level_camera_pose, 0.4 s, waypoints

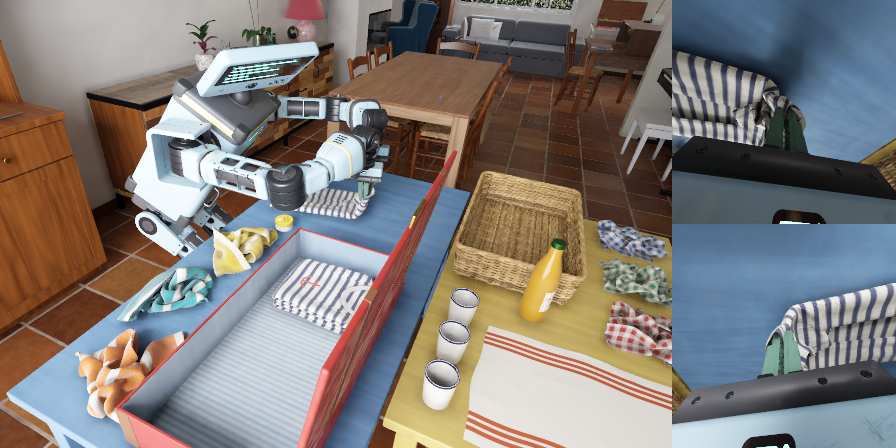R 118 655 1194, 5 99 9, -98 3 20, 3. L 151 654 1326, 2 99 -11, 98 -4 -20, 4. Base. Camera 740, 2 54 84, 100 -4 0
R529664548505599509402503520003 L538663581502599489598496480004 B500500500

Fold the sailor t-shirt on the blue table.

R520656550512599507402510519006 L528655583509599488598489481007
